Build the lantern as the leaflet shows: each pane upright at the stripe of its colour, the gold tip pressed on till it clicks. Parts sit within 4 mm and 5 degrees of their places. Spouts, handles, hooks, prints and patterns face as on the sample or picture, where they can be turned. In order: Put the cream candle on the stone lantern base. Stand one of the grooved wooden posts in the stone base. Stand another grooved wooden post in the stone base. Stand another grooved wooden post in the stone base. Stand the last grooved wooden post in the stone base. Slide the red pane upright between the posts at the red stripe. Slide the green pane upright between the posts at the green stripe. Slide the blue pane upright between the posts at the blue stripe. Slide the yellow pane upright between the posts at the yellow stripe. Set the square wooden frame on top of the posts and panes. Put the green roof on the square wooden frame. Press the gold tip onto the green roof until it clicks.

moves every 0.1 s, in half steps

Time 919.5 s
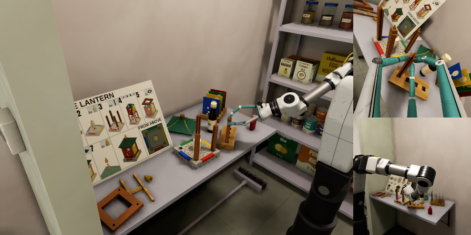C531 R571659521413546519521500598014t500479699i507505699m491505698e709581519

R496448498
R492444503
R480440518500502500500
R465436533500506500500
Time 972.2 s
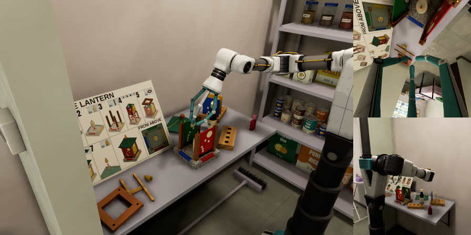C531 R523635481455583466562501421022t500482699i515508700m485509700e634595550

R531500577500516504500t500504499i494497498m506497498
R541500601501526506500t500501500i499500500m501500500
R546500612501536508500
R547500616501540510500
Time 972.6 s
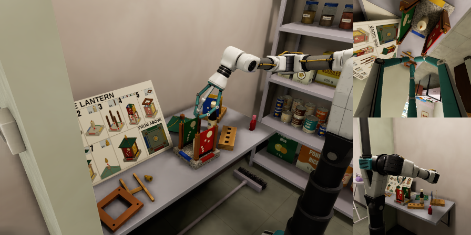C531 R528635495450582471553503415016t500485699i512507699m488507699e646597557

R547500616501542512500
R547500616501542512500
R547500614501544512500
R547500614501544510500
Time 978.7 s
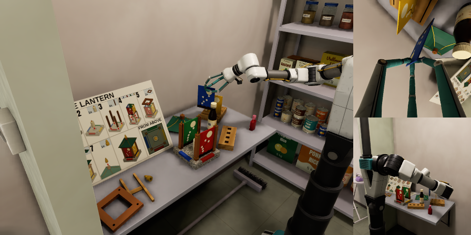C531 R545640583434565539452503412000t500491699i505503699m496503699e681613562

R416416456500512502500
R423422453500512502500
R429428448500512500500
R436436442500512500500
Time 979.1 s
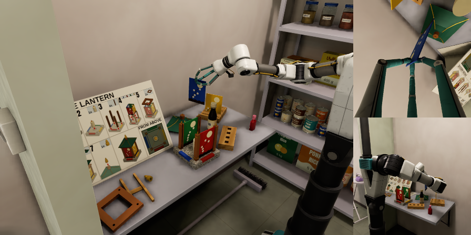C531 R532627576437564543446503416000t500491699i505503699m496503699e662609559

R442442435500512500500
R451448428500512502500
R459454421500510502500e427478471
R466460413500510502500
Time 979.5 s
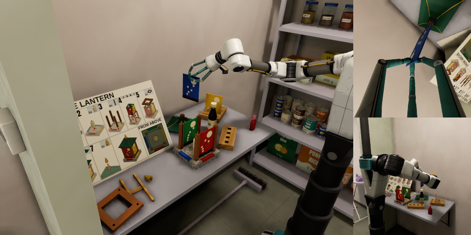C531 R523618565440564547440502420000t500491699i505503699m496503699e647605554

R471464406500510500500
R479470400500510500500
R484478393500512500500
R491486382500512502500
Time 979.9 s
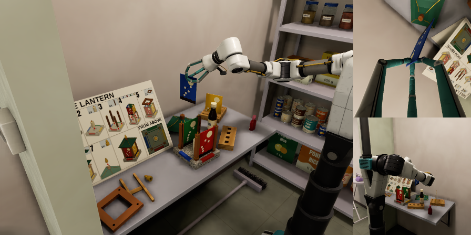C531 R519613549443564551435502424000t500491699i505503699m496503699e635603547

R496488374498514502500
R500492365498514500500
R502492363498514500500
R502492363500514500500
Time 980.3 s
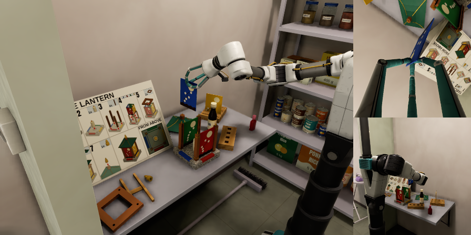C531 R518612527446564555429501430000t500491699i505503699m496503699e624604535

R502494363500514500500
R502494365500512500500e440486415
R500496369500510500500e443442447
R500502390e453422474
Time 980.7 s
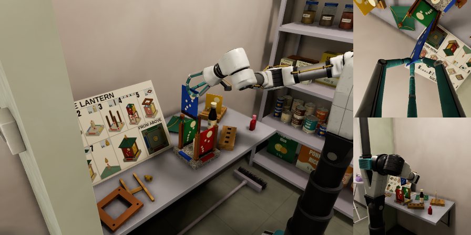C531 R519611507450564558424500435000t500491699i505503699m496503699e613602520

R502510417500504500500e467426489
R503520449e484458495
R504522476e494478503
R503518492e501492506
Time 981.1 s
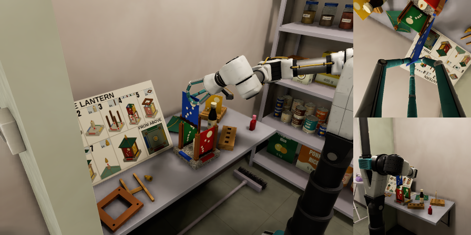C531 R519614493451564560423501437000t500491699i505503699m496503699e608592519

R502508498
hold
hold
hold
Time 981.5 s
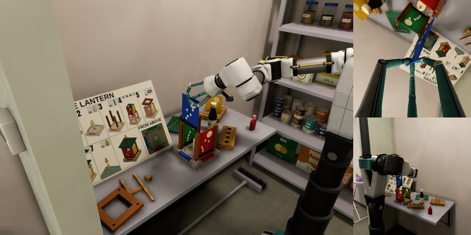C531 R519615493451564559423500436000t500491699i505503699m496503699e609591519

hold
hold
R502498500
R504498500
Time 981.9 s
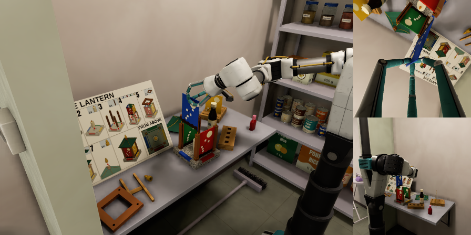C531 R519615493451564559423500436000t500491699i505503699m496503699e609592519

hold
hold
hold
hold
R500502498500502500500
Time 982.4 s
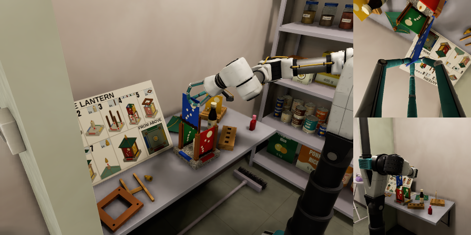C531 R519615493451564559423500436000t500491699i505503699m496503699e609592520

R500506500500504500500e498496500
R500510500e498494502
R500510500500504500500e498488504
R502508500e499484506
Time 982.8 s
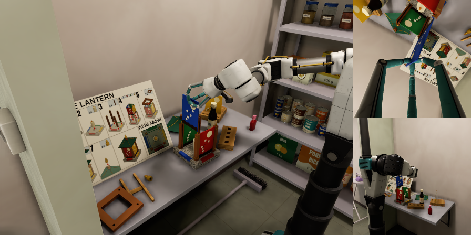C531 R519617494453564560422500438000t500491699i505503699m496503699e608591520

R502506498e501482510
R502506498e501484510
R502506498e501482510
R502506498e499480508
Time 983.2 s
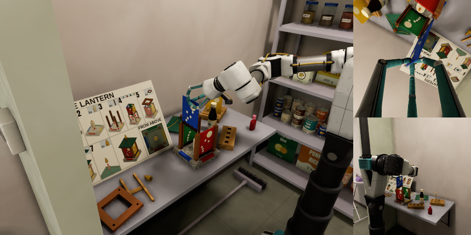C531 R519619494453564560421500438000t500491699i505503699m496503699e608588521

R502506498e499478508
R500506498e501480510
R502506498e499480506
R502504498e501482508
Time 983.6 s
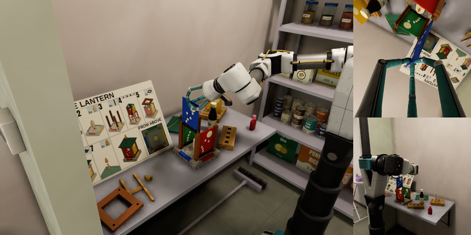C531 R519620494453564560421500438000t500491699i505503699m496503699e608584522

R502504498e501480508
R502506498e499476506
R500506498e498480504
R502508498e501482506
